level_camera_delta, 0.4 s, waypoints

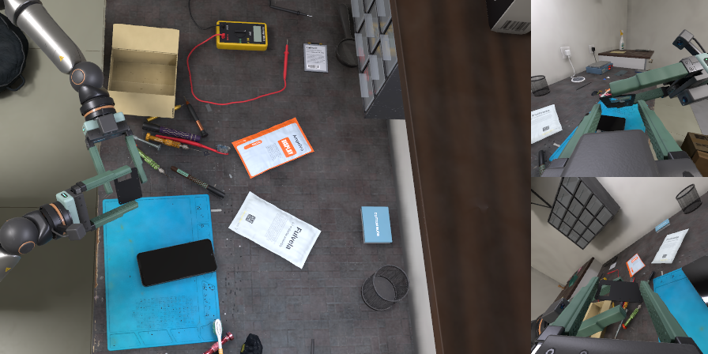R -58 1370 524, 81 22 54, 21 76 -62, 69. L -63 1382 541, 40 20 -89, -90 -10 -43, 61. Camera 1574, 15 91 38, 99 -16 0

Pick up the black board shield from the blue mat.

R500500500500500500498 L502499495501500500500
